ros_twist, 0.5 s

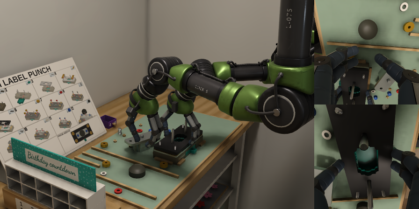R 416 -11 59, -1 0 -100, -100 0 1, 79, tips 0 -48 145, 12 49 146, -12 49 146. L 445 160 111, 0 0 -100, 100 -2 0, 27, tips 0 23 146, 12 -21 146, -12 -22 146. Base. Camera -110 1019 630, 48 -80 -37, -85 -52 2

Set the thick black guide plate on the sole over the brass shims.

right_twist: {linear: {x: 0.000, y: 0.000, z: -0.003}, angular: {x: 0.00, y: 0.00, z: 0.00}}
right_gripper: {position: 0.088}
right_thumb: {thumb_x: 0.000, thumb_y: -0.085, thumb_z: 0.018}
right_index: {index_x: 0.000, index_y: 0.077, index_z: 0.011}
right_middle: {middle_x: 0.000, middle_y: 0.075, middle_z: 0.011}
left_twist: {linear: {x: 0.000, y: 0.000, z: 0.000}, angular: {x: 0.00, y: 0.00, z: 0.00}}
left_gripper: {position: 0.028}
left_thumb: {thumb_x: 0.000, thumb_y: 0.000, thumb_z: 0.000}
left_index: {index_x: 0.000, index_y: 0.000, index_z: 0.000}
left_middle: {middle_x: 0.000, middle_y: 0.000, middle_z: 0.000}
cmd_vel: {linear: {x: 0.000, y: 0.000}, angular: {z: 0.000}}
